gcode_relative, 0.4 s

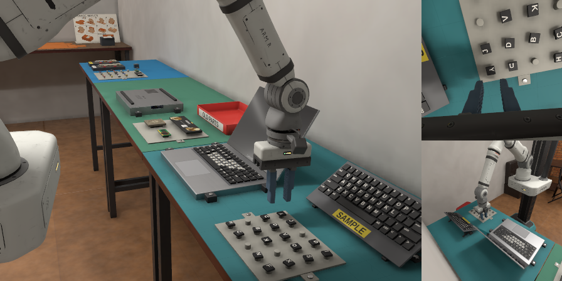R 618 98 848, -1 0 -100, -100 -3 1, 26. Base. Camera 275 -680 1256, 22 92 -32, 97 -23 1

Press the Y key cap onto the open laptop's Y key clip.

G91 G1 X1.1 Y-11.6 Z-19.2 A0.2 B0.0 C4.8 S26.0
